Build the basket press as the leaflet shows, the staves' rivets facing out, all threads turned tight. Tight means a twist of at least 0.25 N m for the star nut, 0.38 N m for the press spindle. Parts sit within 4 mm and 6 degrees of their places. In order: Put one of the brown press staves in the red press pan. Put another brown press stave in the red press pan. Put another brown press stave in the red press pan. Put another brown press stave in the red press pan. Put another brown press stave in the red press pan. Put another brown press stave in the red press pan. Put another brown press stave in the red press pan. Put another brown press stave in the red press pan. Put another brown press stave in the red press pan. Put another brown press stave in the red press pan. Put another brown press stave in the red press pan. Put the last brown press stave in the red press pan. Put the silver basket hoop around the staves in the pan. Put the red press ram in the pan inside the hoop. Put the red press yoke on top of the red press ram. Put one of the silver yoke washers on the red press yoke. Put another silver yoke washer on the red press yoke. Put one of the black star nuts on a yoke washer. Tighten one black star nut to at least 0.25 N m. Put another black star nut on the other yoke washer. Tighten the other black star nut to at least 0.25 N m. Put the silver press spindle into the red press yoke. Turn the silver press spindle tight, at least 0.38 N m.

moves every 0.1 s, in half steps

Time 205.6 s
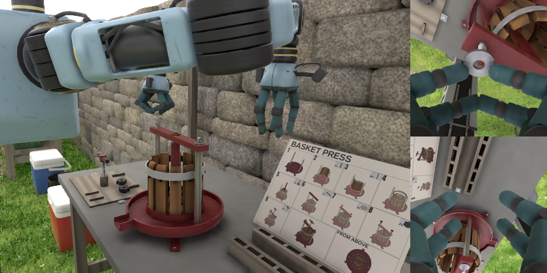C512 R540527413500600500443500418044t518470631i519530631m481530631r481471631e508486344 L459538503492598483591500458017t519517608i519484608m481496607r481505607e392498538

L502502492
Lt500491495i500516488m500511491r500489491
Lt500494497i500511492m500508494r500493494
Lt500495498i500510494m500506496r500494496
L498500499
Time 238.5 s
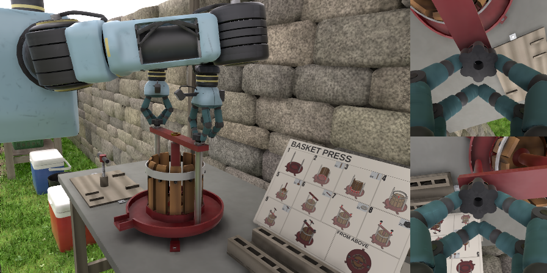C512 R502543457500600500452500588024t519479629i519520630m481505625r481495625e514484381 L461542512500600500400500491026t519521631i519478631m481494626r481506626e390497539

Ri502468483m500486492r500513492 L514500496501578498500
Rt500515495i502476489m500494497r500506497 L506500497
Rt500519493i502471486m500489494r500511494 L502500497500516500500
Rt500518494i502472487m500490495r500510495
Rt500512496i502481492m500498499r500502499
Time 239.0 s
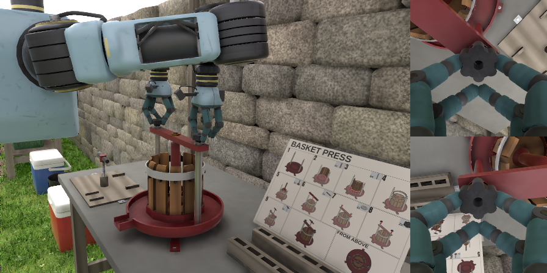C512 R502543457500600500452500588025t518479630i519520630m481506625r481495625e514484381 L463542512500600500403500526026t519521631i519478631m481494626r481506626e392497538

Rt500516494i502476489m500493496r500507496
Rt500508498i501487496m500496498r500504498 Lt500492497i500514495m500504498r500496498
Rt500501500i500499500m500499500r500501500 Lt500499500i500499500m500499500r500499500
Rt500498500i500502500m500502500r500498500 Lt500502500i500498500m500498500r500502500
Rt500496500i500504500m500504500r500496500 Lt500504500i500496500m500496500r500504500
Rt500490500i500509500m500515503r500485503 Lt500510500i500490500m500485502r500516502
R499498497t500489500i500511500m500518504r500481504 Lt500512500i500489500m500481504r500519504
Rt500494500i500507500m500517504r500482504 Lt500506500i500495500m500483504r500518504
